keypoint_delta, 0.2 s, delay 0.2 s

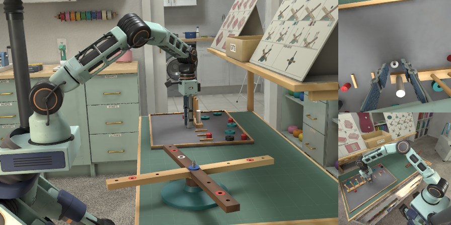R 67 424 1655, 0 100 0, -21 0 98, 41. Base. Camera 1204, -1 22 97, 100 4 0

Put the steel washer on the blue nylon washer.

R500505500 B500500500
